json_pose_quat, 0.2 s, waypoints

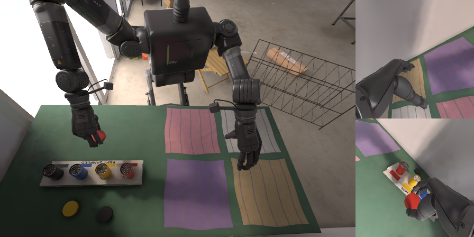R 380 -405 936, 0 -1 -100, 100 -1 0, 41, tips 16 15 124, 24 71 125, 6 72 125, -11 42 56, -22 42 51. L 577 61 986, -1 0 -100, -100 0 1, 96, tips 15 12 123, 21 -106 124, 4 -106 125, -13 -107 122, -28 -104 102. Base. Camera 739 -220 1529, -52 19 -83, 26 96 6
{"right": {"position": [0.380, -0.405, 0.936], "rotation": [0.003, 0.710, 0.704, 0.000], "gripper": 0.041, "thumb": [0.016, 0.015, 0.124], "index": [0.024, 0.071, 0.125], "middle": [0.006, 0.072, 0.125], "ring": [-0.011, 0.042, 0.056], "little": [-0.022, 0.042, 0.051]}, "left": {"position": [0.577, 0.061, 0.986], "rotation": [0.003, 0.708, -0.706, -0.002], "gripper": 0.096, "thumb": [0.015, 0.012, 0.123], "index": [0.021, -0.106, 0.124], "middle": [0.004, -0.106, 0.125], "ring": [-0.013, -0.107, 0.122], "little": [-0.028, -0.104, 0.102]}, "base": [0.000, 0.000, 0.000]}

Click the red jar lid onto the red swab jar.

{"right": {"position": [0.408, -0.389, 0.951], "rotation": [-0.001, 0.705, 0.709, -0.002], "gripper": 0.027, "thumb": [0.017, 0.044, 0.118], "index": [0.023, 0.057, 0.122], "middle": [0.006, 0.058, 0.121], "ring": [-0.011, 0.043, 0.056], "little": [-0.021, 0.041, 0.052]}, "left": {"position": [0.576, 0.059, 0.986], "rotation": [0.001, 0.708, -0.706, -0.001]}}
